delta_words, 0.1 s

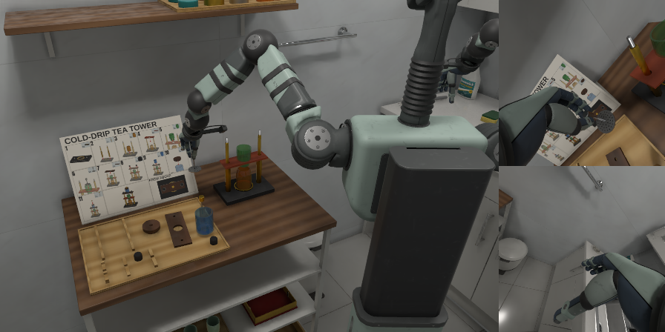R 611 451 1179, 0 100 0, 1 0 100, 81, tips 13 -10 103, 18 89 104, 3 90 105, -11 90 102. L -187 662 1158, -1 100 0, 47 0 -88, 5, tips 13 -32 104, 21 -51 105, 6 -48 105, -9 -36 47. Base. Camera 879, 0 52 85, 100 0 0

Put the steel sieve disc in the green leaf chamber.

R right 0 tipaway 0 L right 31 up 23 away 55 cw 5 close 5t502483494i498509497m499507497r500500500
